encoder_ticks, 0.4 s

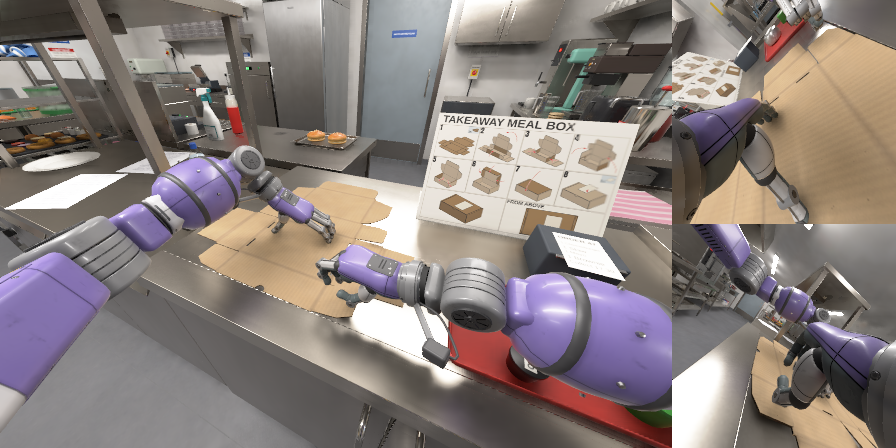R joints 97 43 -83 120 61 -18 10, 443 85 941, 18 56 -81, 23 77 59, 9, tips 17 29 106, 18 62 108, 6 43 74, -10 40 66. L joints 100 40 -59 62 103 -79 -79, 619 207 899, 17 -3 -98, 2 100 -2, 96, tips 13 31 111, 20 -121 113, 4 -122 114, -13 -125 110. Torso joints 376. Base. Head 13 36. Camera 187 19 1271, 80 18 -58, 22 -98 0
3146,2535,1109,3417,2737,1842,2164,9,17,29,106,18,62,108,6,43,74,-10,40,66,3188,2500,1374,2755,3218,1150,1151,96,13,31,111,20,-121,113,4,-122,114,-13,-125,110,376,0,0,2048,2191,2452

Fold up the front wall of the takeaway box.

3148,2534,1107,3415,2741,1844,2162,1,17,35,106,18,57,108,6,43,74,-10,40,67,3181,2495,1374,2743,3222,1152,1139,96,15,23,116,21,-118,115,4,-121,114,-13,-126,109,375,0,0,2048,2191,2452
